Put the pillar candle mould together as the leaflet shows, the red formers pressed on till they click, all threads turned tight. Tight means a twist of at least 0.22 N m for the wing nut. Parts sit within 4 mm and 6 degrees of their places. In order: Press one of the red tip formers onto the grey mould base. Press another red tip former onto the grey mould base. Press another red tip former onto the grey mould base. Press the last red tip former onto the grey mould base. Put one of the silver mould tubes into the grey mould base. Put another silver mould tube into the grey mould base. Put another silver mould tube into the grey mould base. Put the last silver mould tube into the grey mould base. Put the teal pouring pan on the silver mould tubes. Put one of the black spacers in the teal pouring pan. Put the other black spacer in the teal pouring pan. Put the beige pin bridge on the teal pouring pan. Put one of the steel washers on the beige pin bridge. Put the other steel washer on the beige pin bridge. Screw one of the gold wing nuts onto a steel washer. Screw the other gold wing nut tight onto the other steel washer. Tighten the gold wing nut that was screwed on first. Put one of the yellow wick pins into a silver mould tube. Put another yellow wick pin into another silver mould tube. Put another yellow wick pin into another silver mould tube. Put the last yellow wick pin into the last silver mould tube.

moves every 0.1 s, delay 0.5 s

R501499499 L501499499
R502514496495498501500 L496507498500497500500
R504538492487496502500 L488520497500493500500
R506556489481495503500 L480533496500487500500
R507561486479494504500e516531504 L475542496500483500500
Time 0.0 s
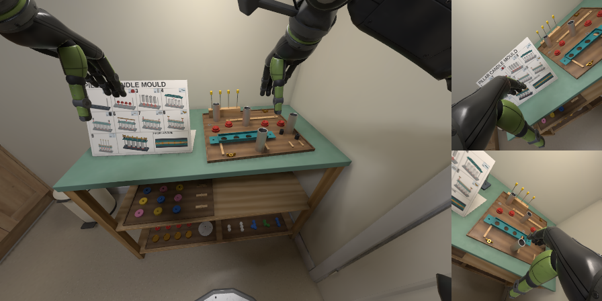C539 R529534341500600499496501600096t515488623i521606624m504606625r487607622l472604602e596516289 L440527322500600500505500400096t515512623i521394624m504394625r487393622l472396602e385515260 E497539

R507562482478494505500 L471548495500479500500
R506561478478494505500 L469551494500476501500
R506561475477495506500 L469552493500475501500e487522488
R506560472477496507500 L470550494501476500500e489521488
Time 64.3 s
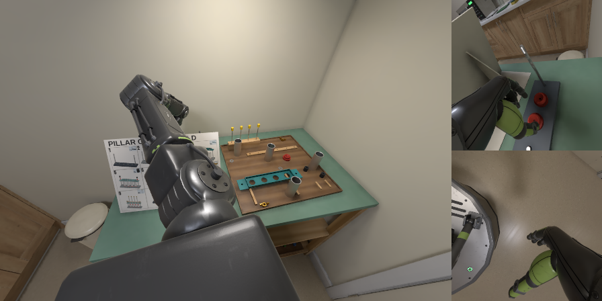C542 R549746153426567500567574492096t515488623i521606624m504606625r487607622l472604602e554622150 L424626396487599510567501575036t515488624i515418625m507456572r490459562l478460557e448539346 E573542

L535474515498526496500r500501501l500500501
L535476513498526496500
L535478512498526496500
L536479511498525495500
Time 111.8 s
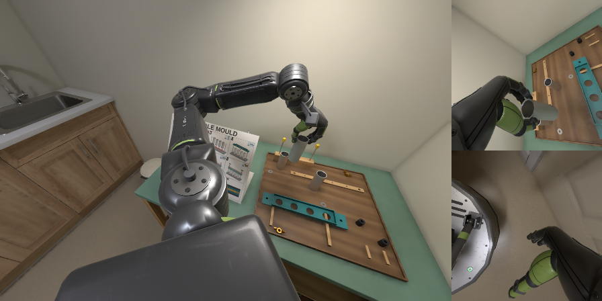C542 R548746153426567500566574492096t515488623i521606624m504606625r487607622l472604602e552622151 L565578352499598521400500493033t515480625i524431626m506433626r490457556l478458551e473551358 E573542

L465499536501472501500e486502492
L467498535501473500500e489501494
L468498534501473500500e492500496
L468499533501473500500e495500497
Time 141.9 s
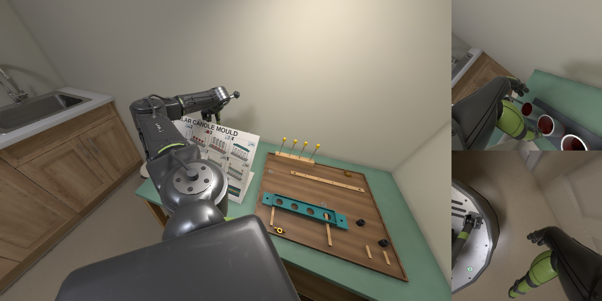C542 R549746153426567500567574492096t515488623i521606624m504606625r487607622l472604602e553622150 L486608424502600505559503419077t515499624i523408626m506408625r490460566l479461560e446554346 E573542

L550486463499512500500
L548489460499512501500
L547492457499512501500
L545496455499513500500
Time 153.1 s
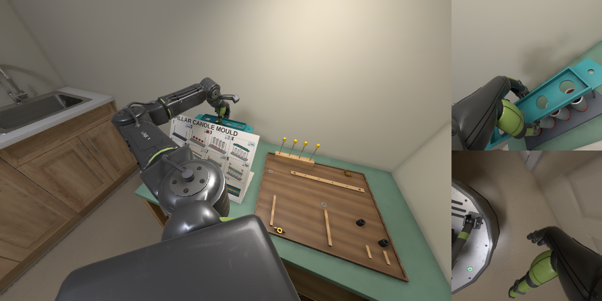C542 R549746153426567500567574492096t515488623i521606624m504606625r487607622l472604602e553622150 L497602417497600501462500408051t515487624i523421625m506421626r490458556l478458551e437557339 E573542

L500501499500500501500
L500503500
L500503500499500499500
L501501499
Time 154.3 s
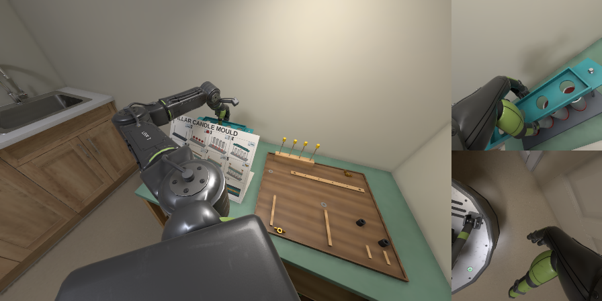C542 R549746153426567500567574492096t515488623i521606624m504606625r487607622l472604602e553622150 L497605417497600501462499408051t515487624i523421625m506421626r490458556l478458551e437557339 E573542

L500512499
L500518499
L501518501
L501512500e501505500
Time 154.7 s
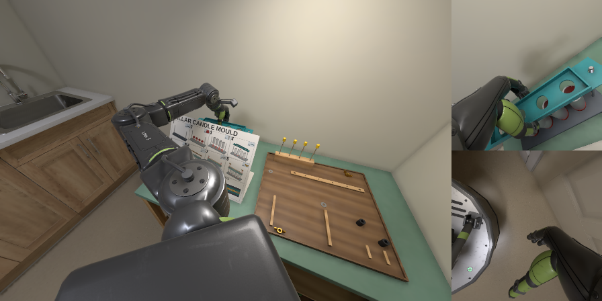C542 R549746153426567500567574492096t515488623i521606624m504606625r487607622l472604602e553622150 L497607418499600500461500408051t516487624i523421625m506421626r490458556l478458551e437558339 E573542

L500508499
L500503499
hold
hold
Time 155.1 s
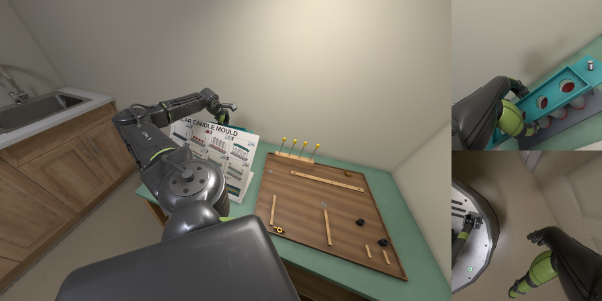C542 R549746154426567500567574492096t515488623i521606624m504606625r487607622l472604602e553622150 L497612418499600500461500408051t516487624i523421625m506421626r490458556l478458551e437558339 E573542

L500499499t500491500i500504500m500505499
Lt501500500i500500501m500501500
Lt500502500i500498500m500498500
Lt500504500i500496500m500496500
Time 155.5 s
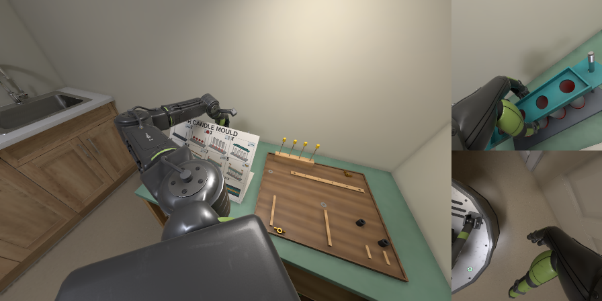C542 R549746153426567500567574492096t515488623i521606624m504606625r487607622l472604602e553622151 L497617418499600501461500408051t516487624i523421625m506421626r490458556l478458551e437560339 E573542

Lt499507500i500492500m500490500r500501502l500501501
L501499499t499505500i500493500m500492500r500503503l501503503
Lm500496500r500501506l500501504
Lr500500504l500501503
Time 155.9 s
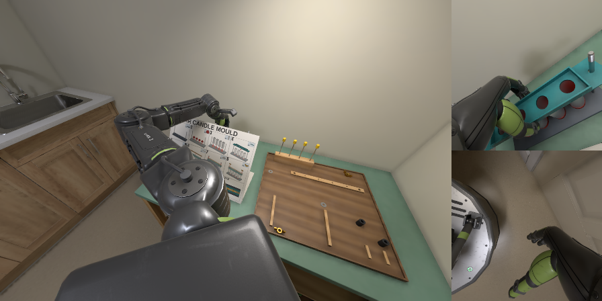C542 R549746153426567500567574492096t515488623i521606624m504606625r487607622l472604602e553622151 L497617418499600501461500408053t516489624i524420626m507421626r490458556l478458551e437559339 E573542

Lr500500503l500499504
Lr500500502l501501504
L501495499t500499500r500500502l501501504
L501488499r500500502
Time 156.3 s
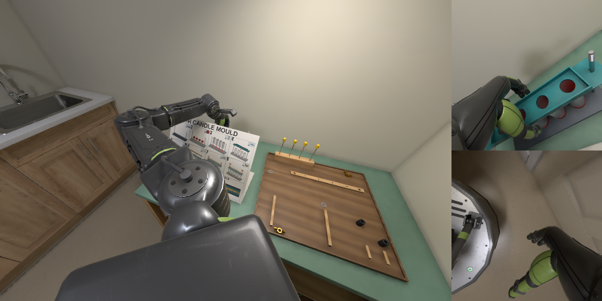C542 R549746153426567500567574492096t515488623i521606624m504606625r487607622l472604602e553622151 L497617418499600501461500408068t515495624i524413626m507412626r490460558l478460553e437559339 E573542

L500481499r500500502
L500475499r500500502
L500478498
L501488498
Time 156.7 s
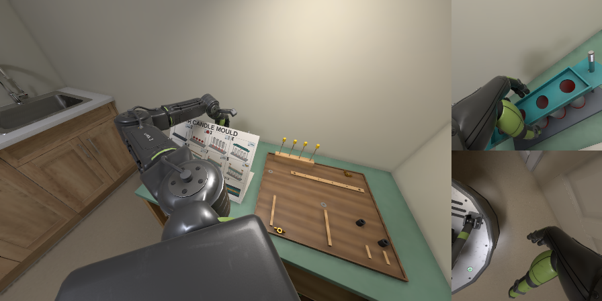C542 R549746153426567500567574492096t515488623i521606624m504606625r487607622l472604602e553622151 L497617418499600500461500408068t515495624i524412626m507412626r490460563l479460558e437559339 E573542

L501496499
hold
hold
L515493493500501500500t500489500i500511500m500512500
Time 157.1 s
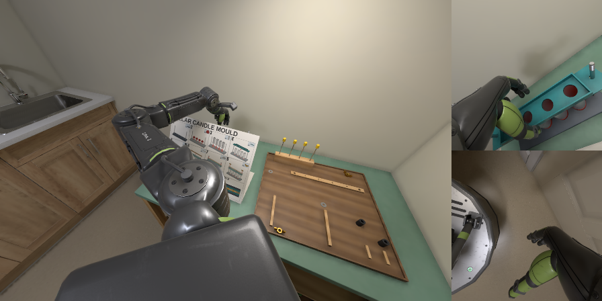C542 R549746153426567500567574492096t515488623i521606624m504606625r487607622l472604602e553622151 L497609418499600501461500408068t515494624i524412626m507412626r490460565l479461560e436558338 E573542

L529487486501502500500
L541482481501503500500t500496500i500509500m500505500
L546481478500503501500t500497500m500502500e516499513
L552479475500504500500t500499500m500503499
L555477474500505500500t500492499i500504499m500506498r500500498l500500498
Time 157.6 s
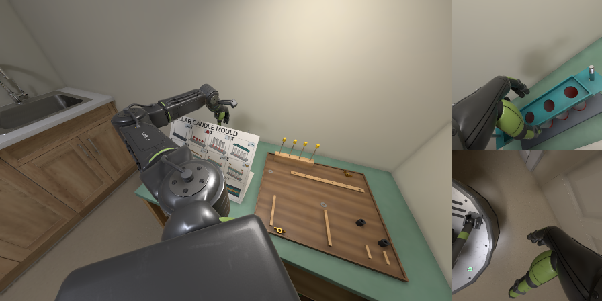C542 R549746153426567500567574492096t515488623i521606624m504606625r487607622l472604602e553622151 L497607418499600500461500408068t515494624i524412626m507412626r490460566l479461560e436558338 E573542

L555478472500505500500t500498500i500501500m500502500r500500501l501500500
L555479470500505500500i500499500m500498500r500500501l500500501
L554482469499505500500l500500501
L554484467499506500500
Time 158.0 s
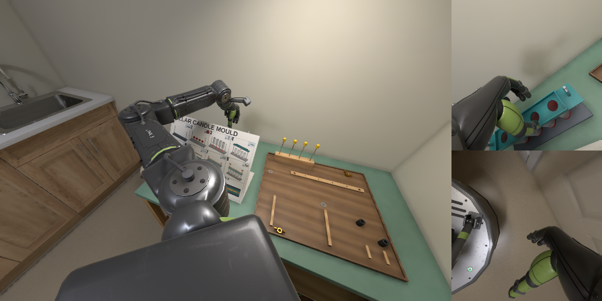C542 R549746153426567500567574492096t515488623i521606624m504606625r487607622l472604602e553622151 L512601410499600501458500409049t515486624i524423626m507421626r490460566l479461560e441557342 E573542

L553487464500506500500
L552490462500506500500
L551493460500506500500
L550494458500506500500
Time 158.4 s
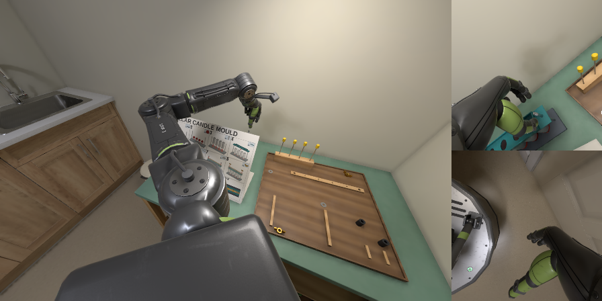C542 R549746153426567500567574492096t515488623i521606624m504606625r487607622l472604602e553622151 L536592399499600501451501413042t515482624i524425626m507425625r490460566l479461559e453555350 E573542

L549496457500506500500
L548498456500506499500e547492501
L547501455500506499500
L546501455500506499500
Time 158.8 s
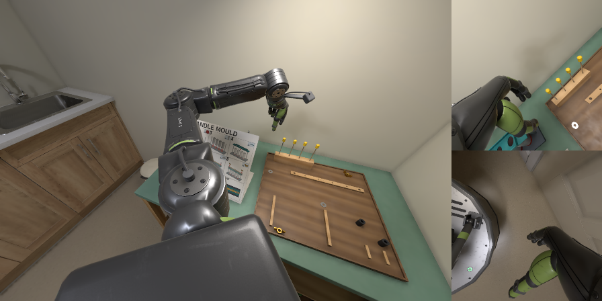C542 R548746153426567500566574492096t515488623i521606624m504606625r487607622l472604602e552622151 L558586384499600501444500417044t515483624i524423626m507423625r490460566l479461560e470552357 E573542

L545507454500506500500
L543511454500506500500
L540516453500506500500
L538521453499505499500e544504484
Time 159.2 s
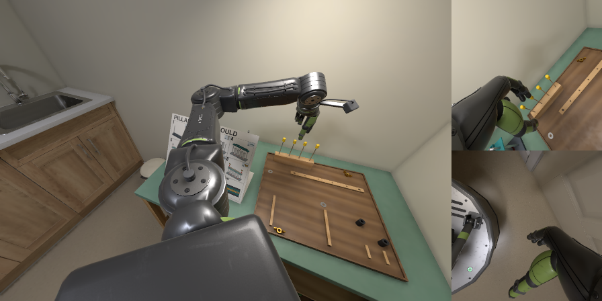C542 R548746153425567500566574492096t515488623i521606624m504606625r487607622l472604602e552622151 L580585366499600501437500423044t515483624i524423626m507423625r490460566l479461560e489550359 E573542

L535526454500505499500e541507483
L531531454500506499500e539510480
L528535455500506499500
L527538456500505499500
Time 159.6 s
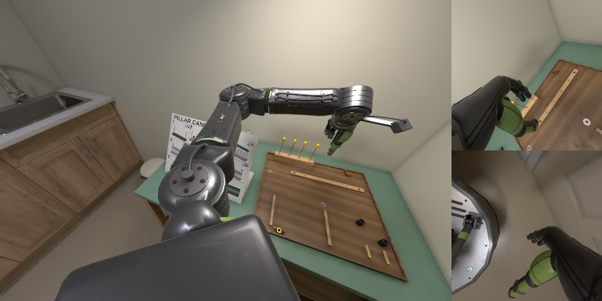C542 R548746153425567500566574492096t515488623i521606624m504606625r487607622l472604602e553622151 L600588347499600501430500429044t515483624i524423626m507423625r490460566l479461560e511549356 E573542

L526540456500505500500
L525540457499505500500
L523538459499504499500e529519470
L520535463500503499500e525517470
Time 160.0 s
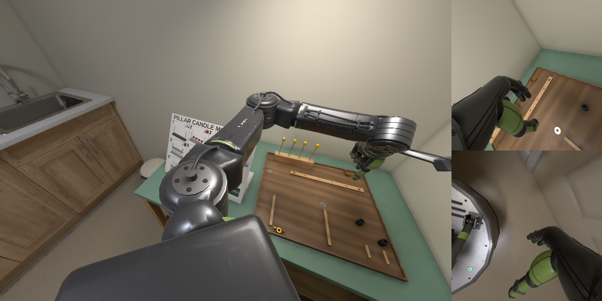C542 R548746154426567500566574492096t515488623i521606624m504606625r487607622l472604602e552622151 L615600327499600501424500435044t515483624i524423626m507423625r490460566l479461560e529552349 E573542

L517531468500503499500e522516471
L514527474500503499500
L510523483
L506519489
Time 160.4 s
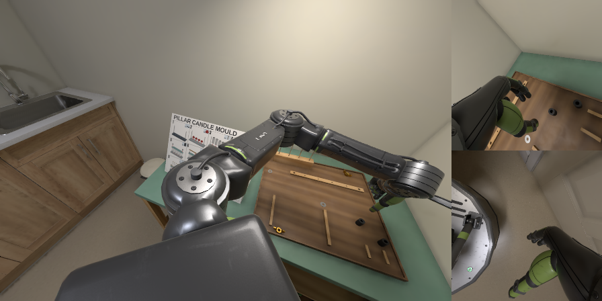C542 R548746154425567500566574492096t515488623i521606624m504606625r487607622l472604602e552622151 L627617309499600501419500441044t515483624i524423626m507423625r490460566l479461560e543561337 E573542

L503511495
hold
hold
L498498501
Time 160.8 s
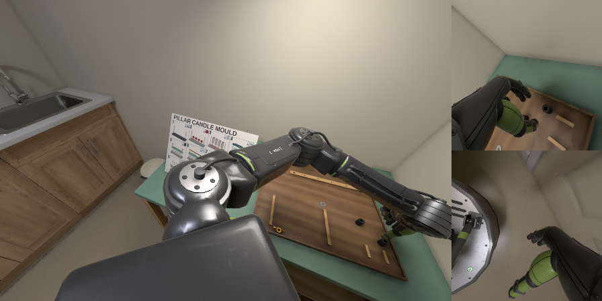C542 R548746154425567500566574492096t515488623i521606624m504606625r487607622l472604602e552622151 L635631295500600501417500445044t515483624i524423626m507423625r490460566l479461560e552567326 E573542

L498499501t500494500i500505500m500504500
L499505502499501500500
L500511503i500505500m500504500
L500514503t500496500i500506500m500504500
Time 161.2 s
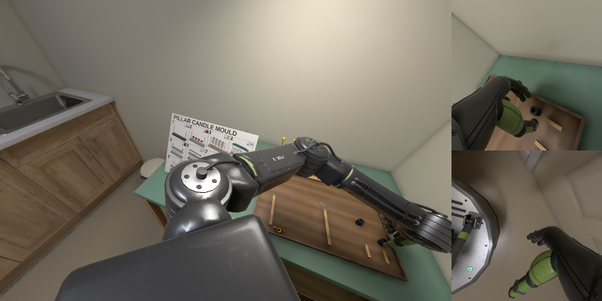C542 R548746154425567500566574492096t515488623i521606624m504606625r487607622l472604602e552622151 L637637291500600501416501445044t515483624i524423626m507423625r490460566l479461560e554571321 E573542

L499513501t500496500i500506500m500504500
L498510500t500496500i500506500m500504501
L499506500t500495500i500506500m500504501
L499503500t500495500i500506500m500505500
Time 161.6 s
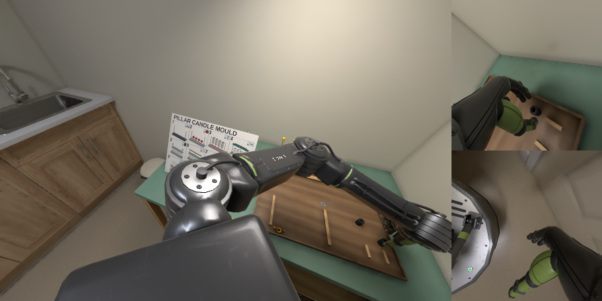C542 R548746154425567500566574492096t515488623i521606624m504606625r487607622l472604602e552622151 L637638292500600500416500446037t515478625i524427626m507426625r490460566l479461560e554571322 E573542

Lt500495500i500506500m500506500
Lt500495500i500506500m500506500
Lt500500499i500501500m500506500
Lt500500499m500506499
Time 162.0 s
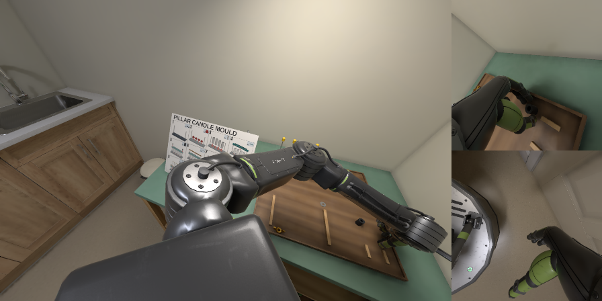C542 R548746154425567500566574492096t515488623i521606624m504606625r487607622l472604602e552622151 L637643292500600500416500446026t515474625i524434626m507431625r490460566l479461560e554574321 E573542

Lm500506499
Lt500495499i499504499m500501499
Lt501490498i499506498m499502499r500500498l500500498
L499495501m499501499r500500497l501500497
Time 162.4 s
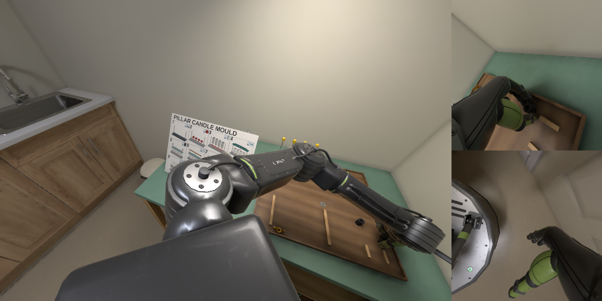C542 R548746154425567500566574492096t515488623i521606624m504606625r487607622l472604602e552622151 L637644292500600500416500446016t515469625i524440626m507438626r490460566l479461560e554575320 E573542

L499490501m500503499r500500497
L499484500t501491498i499506499r500500497l501499497
L498482500r500500497
L499486500i499506498m500503498r500500497l500500498
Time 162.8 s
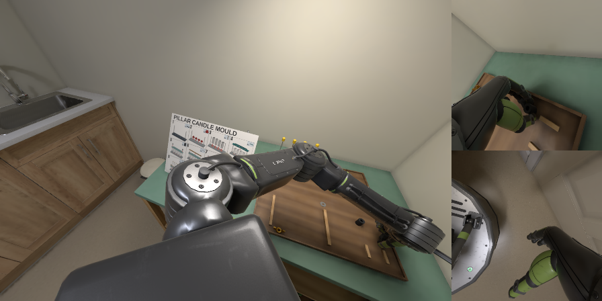C542 R548746154425567500566574492096t515488623i521606624m504606625r487607622l472604602e552622151 L637644292500600500416500446015t515471624i524441626m507442626r490460566l479461560e554575320 E573542

L499494501r500500497l500500498
Le502496499
Lr500499498l500499498
hold
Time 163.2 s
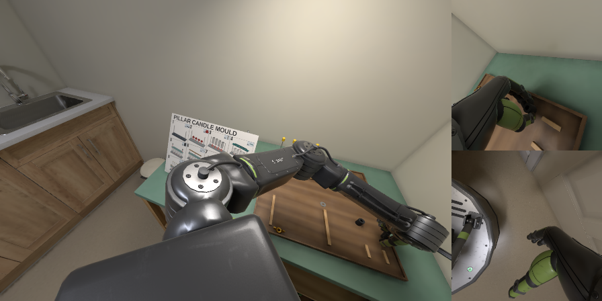C542 R548746154425567500566574492096t515488623i521606624m504606625r487607622l472604602e552622151 L637641292500600500416500446013t515469624i524441626m506441625r490460563l479461556e554574321 E573542

hold
Lr499499499l500499499
L498499501
L497499501
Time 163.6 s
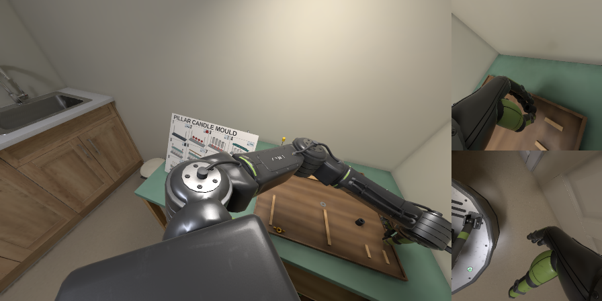C542 R548746154425567500566574492096t515488623i521606624m504606625r487607622l472604602e552622151 L637638292500600500416500446013t515469624i524441626m507441625r490460559l479460554e554572322 E573542

L497499501m500502499r500499499
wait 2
L497496502
L492486507500499500500
L486475514500498500500
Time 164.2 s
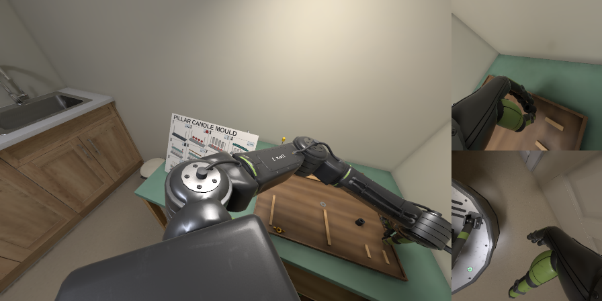C542 R548746154425567500566574492096t515488623i521606624m504606625r487607622l472604602e552622151 L637638292500600500416500446013t515469624i524441626m507441625r490459557l478459552e554571322 E573542

L475472526500497500500
L464475536500496500500i499506498m499503499
L457478543500495500500t501489497i499507498r500499499e462486541
L454481546499494500500t502488497i498508498m500504499l500500499e456485540
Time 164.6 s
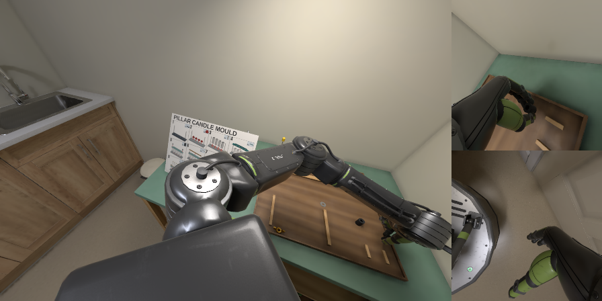C542 R548746154425567500566574492096t515488623i521606624m504606625r487607622l472604602e552622151 L636638293500600500416500446013t515469624i524441626m507441625r490458557l478459552e553571323 E573542

L454482547500494500500e453487536
L453483547500494501500i498508497e451489531
L454483546500494501500e448489527
L453483546500493500500e445490523
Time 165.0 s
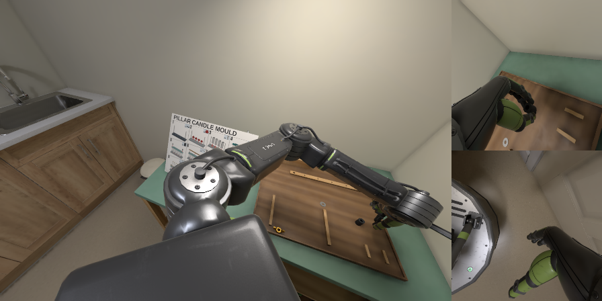C542 R548746154425567500566574492096t515488623i521606624m504606625r487607622l472604602e552622151 L626627303500600500419500442013t515469624i524441626m507441625r490458557l478459552e545566335 E573542

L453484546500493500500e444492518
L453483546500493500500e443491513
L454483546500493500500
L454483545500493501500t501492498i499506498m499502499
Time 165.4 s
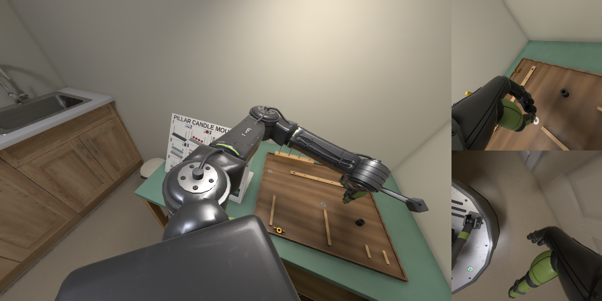C542 R548746154425567500566574492096t515488623i521606624m504606625r487607622l472604602e552622151 L607620322501600500424500435012t515469624i524441626m507441625r490457556l478459551e525561350 E573542

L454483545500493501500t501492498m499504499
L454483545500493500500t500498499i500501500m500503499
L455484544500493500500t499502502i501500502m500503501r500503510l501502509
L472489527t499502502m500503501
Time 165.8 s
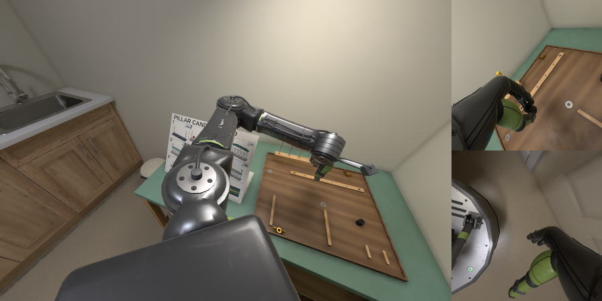C542 R548746153425567500566574492096t515488623i521606624m504606625r487607622l472604602e552622151 L588613342501600499431500428012t515469624i524441626m507441625r490457556l478459551e501556358 E573542

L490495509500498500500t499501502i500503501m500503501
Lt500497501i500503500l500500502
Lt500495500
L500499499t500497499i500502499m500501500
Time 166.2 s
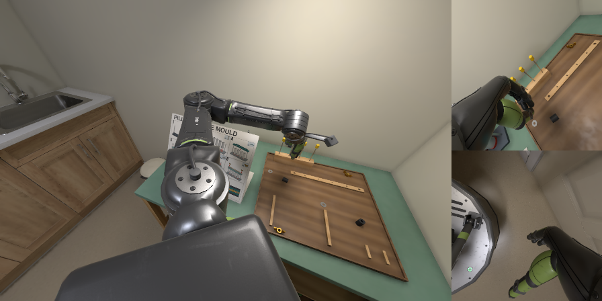C542 R548746153425567500566574492096t515488623i521606624m504606625r487607622l472604602e553622151 L568606362501600499439500421000t516460622i523447624m506445624r490457556l478459551e477554358 E573542

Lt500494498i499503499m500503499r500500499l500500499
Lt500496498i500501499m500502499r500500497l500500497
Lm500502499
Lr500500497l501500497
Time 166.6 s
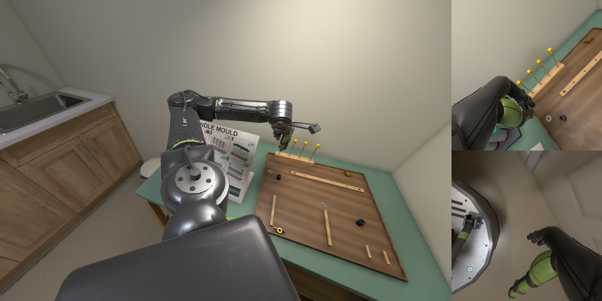C542 R549746153426567500567574492096t515488623i521606624m504606625r487607622l472604602e553622151 L561604369502600499443500418000t515461625i524449626m506449625r490460566l479461560e469553357 E573542

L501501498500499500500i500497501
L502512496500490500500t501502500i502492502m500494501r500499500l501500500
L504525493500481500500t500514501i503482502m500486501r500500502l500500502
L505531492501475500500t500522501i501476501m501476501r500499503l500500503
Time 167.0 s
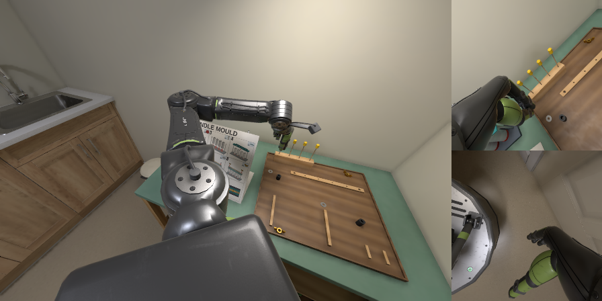C542 R548746153426567500567574492096t515488623i521606624m504606625r487607622l472604602e553622151 L561604369502600499443500418000t515460624i523451625m506450625r490460565l478461558e469553357 E573542

L505531493501473501500t500519500i499479499m500479500r500500502
L505529493500473501500i498487498r500500502l500500502
L504529492500473501500
L504530492500472501500
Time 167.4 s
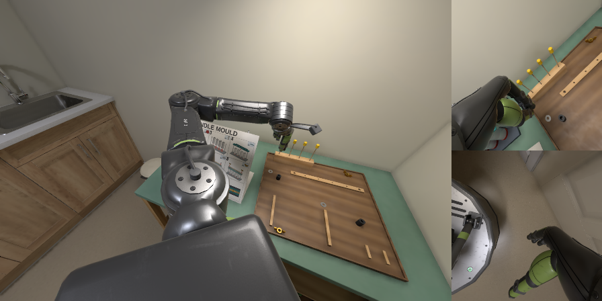C542 R549746153426567500567574492096t515488623i521606624m504606625r487607622l472604602e553622151 L561606369502600499447500415000t515460624i524450626m506449625r490460562l479461556e471554357 E573542

L504530492500474501500
L503528494500481500500e527510497
L502524496500489500500
L501513498500495500500
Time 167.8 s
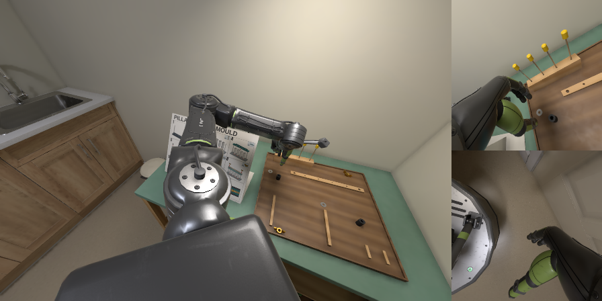C542 R548746153426567500566574492096t515488623i521606624m504606625r487607622l472604602e553622151 L563619366501600500483500402041t515481625i524426626m507424626r490460565l479461559e484557359 E573542

hold
hold
hold
hold
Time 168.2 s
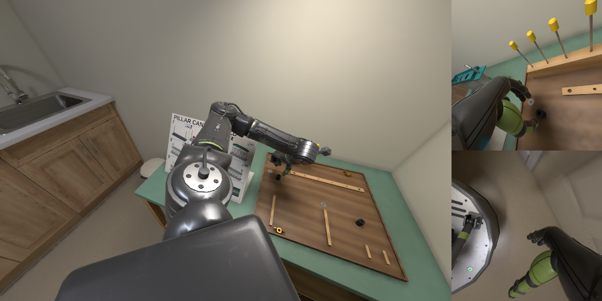C542 R548746153425567500566574492096t515488623i521606624m504606625r487607622l472604602e552622150 L565633363500600500518500402044t515483624i523424625m506423626r490460566l479461560e499562358 E573542

hold
L500499498
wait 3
L499505499t500493500i500504500m500506500
L499511499
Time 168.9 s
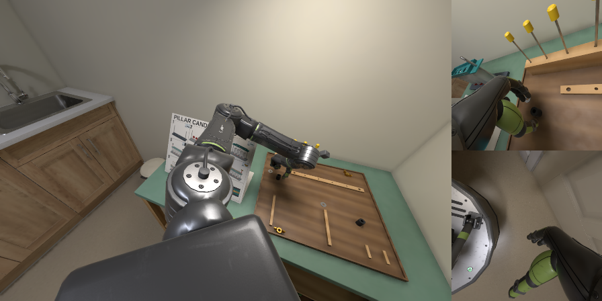C542 R548746153425567500566574492096t515488623i521606624m504606625r487607622l472604602e553622150 L565636363500600500523500403044t515483624i523424625m506423626r490460566l479461560e501564358 E573542

L499514499i500504500m500506500
L498513499t500496500i500504500m500506500
L498511499t500496500i500504500m500506500
L499507500t500496500i500504500m500506500
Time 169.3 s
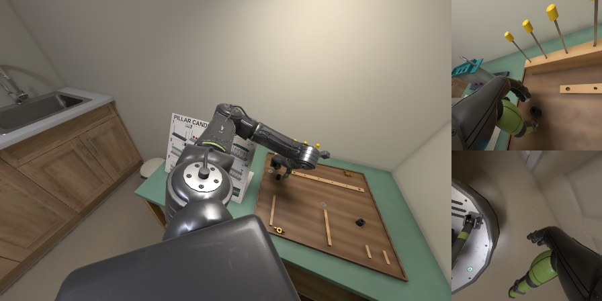C542 R548746153425567500566574492096t515488623i521606624m504606625r487607622l472604602e553622150 L565636362500600500523500403044t515482624i523424625m506423626r490460566l479461560e501564358 E573542

Lt500496500i500504500m500506500
L499500499t500496500i500504500m500506500
Lt500496500i500504500m500506500
Lt500496500i500504500m500506500
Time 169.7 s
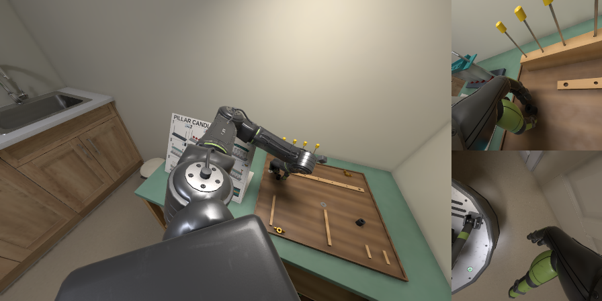C542 R548746153425567500566574492096t515488623i521606624m504606625r487607622l472604602e553622150 L565643362500600500523500403029t515475624i523430625m506432626r490460566l479461560e502566357 E573542

Lt500501500i500504500m500501499
Li500504500
Lt500500499i500504500
Li500504500
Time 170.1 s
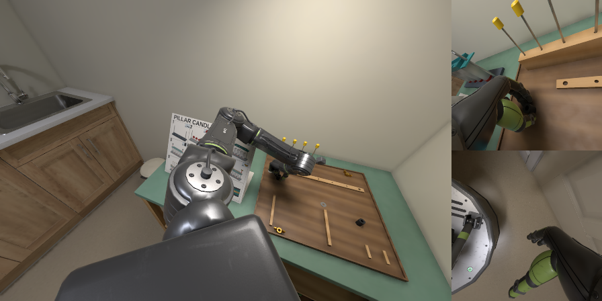C542 R548746153425567500566574492096t515488623i521606624m504606625r487607622l472604602e553622150 L565644362500600500523500403019t515470625i523435625m506439626r490460566l479461560e503567357 E573542

L500495499i500505500
L500490499i500505500
L499484499t500495499i500501499m500502499
L498481500t501491498i499501499m500503499r500500497l500500498
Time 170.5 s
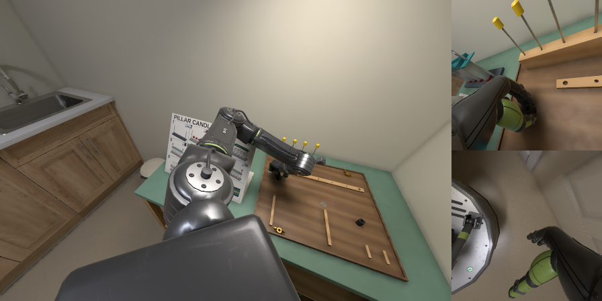C542 R548746153425567500566574492096t515488623i521606624m504606625r487607622l472604602e553622150 L565644362500600500523500403017t515472625i523440625m506440625r490460566l479461560e503567357 E573542

L499486500
Li499503499r500500497l501500497
Li499504498m500504498r500500497
Lr500500497l501499498
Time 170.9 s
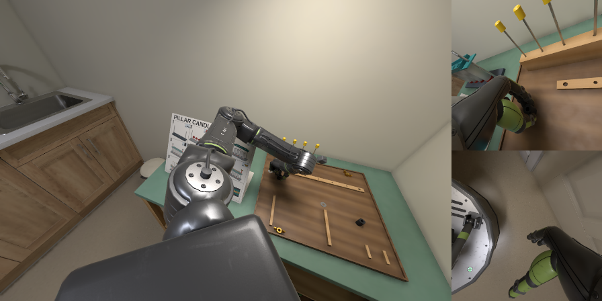C542 R548746153425567500566574492096t515488623i521606624m504606625r487607622l472604602e553622150 L565642362500600500523500403015t515472624i524443626m506441625r490460566l479461560e502566357 E573542

L499497500r500500497l500500498
L495486505m499503499r500500497l500500498
L491473513501501500500
L487464521501503500500r500499498l500499498
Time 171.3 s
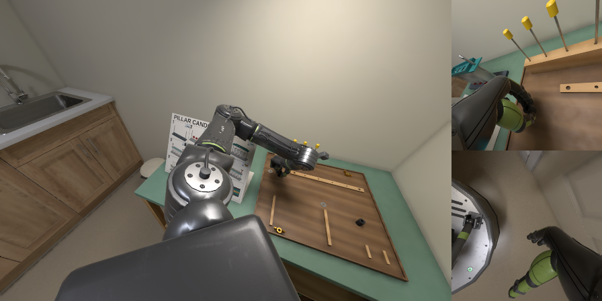C542 R548746153426567500566574492096t515488623i521606624m504606625r487607622l472604602e553622150 L565638362500600500523500403014t515470624i523442626m507441625r490460562l479461557e501564358 E573542

L483459526500504500500
L481454530500505500500
L480452533501505501500r499499499l500499499
L478453534501505501500
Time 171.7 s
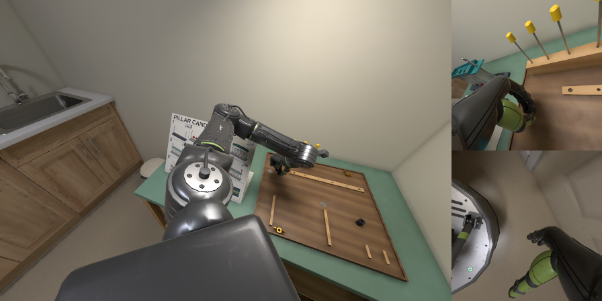C542 R548746153425567500566574492096t515488623i521606624m504606625r487607622l472604602e553622150 L564634364500600500523500403013t515470624i523442625m506441625r490460559l479460554e500564358 E573542

L476454534501505500500
L472457536501506500500
L468461536501506500500
L463467537501506500500t500492498i500504499r500499499l500500499
